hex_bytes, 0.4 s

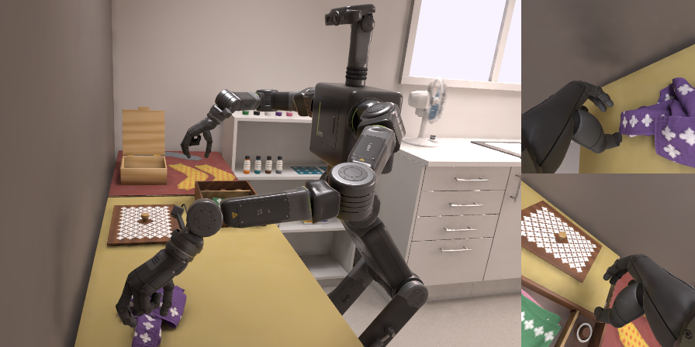R -203 384 1509, 0 100 0, -97 0 -25, 49, tips 15 15 124, 23 79 125, 7 79 125, -10 40 66, -22 39 60. L -182 509 715, 0 100 0, 87 0 50, 47, tips 15 -16 125, 24 -78 126, 6 -78 126, -10 -40 66, -21 -39 60. Base. Camera 587, 2 28 96, 100 -7 0

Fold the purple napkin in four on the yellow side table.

8008008008008008007B18008008008008008008008008008008008008008008007FC80990F800800800808800800800800800800800800800800800800800800800800800800
